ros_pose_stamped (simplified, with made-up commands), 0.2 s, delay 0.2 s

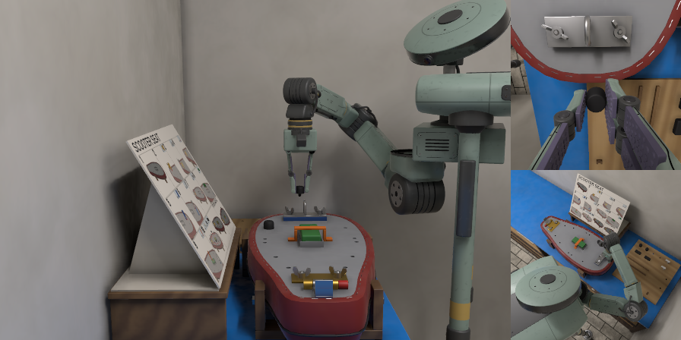R 510 89 194, 1 0 -100, 94 35 1, 21. Base. Camera 68 1431 451, 39 -91 -15, -92 -39 -2
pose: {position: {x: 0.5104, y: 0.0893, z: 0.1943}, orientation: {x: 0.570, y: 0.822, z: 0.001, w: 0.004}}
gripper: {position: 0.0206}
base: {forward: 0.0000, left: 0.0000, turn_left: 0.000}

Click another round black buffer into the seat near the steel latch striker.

pose: {position: {x: 0.4271, y: 0.1384, z: 0.2045}, orientation: {x: 0.574, y: 0.819, z: 0.001, w: -0.002}}
gripper: {position: 0.0101}
base: {forward: 0.0001, left: 0.0000, turn_left: 0.000}
